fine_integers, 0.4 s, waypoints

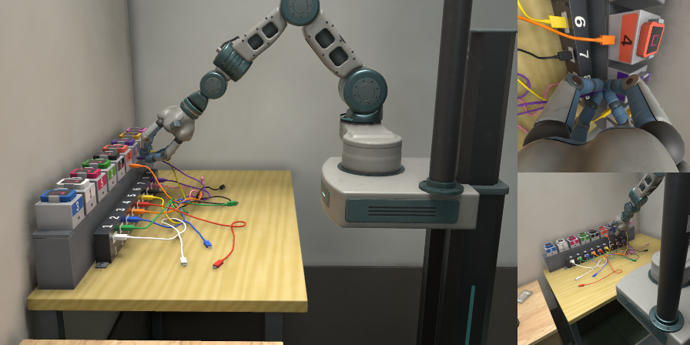R 629 -145 132, 70 2 -71, 52 -70 49, 5, tips 0 -13 156, 11 0 156, 0 11 155, -13 0 156. Base. Camera 267 1257 479, 5 -96 -27, -100 -5 0
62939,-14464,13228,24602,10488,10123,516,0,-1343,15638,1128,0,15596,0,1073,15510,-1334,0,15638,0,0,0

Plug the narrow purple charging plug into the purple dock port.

63783,-14545,13196,24576,10463,10165,0,0,-316,15142,-329,0,14784,0,-189,14801,275,0,14735,1,0,1
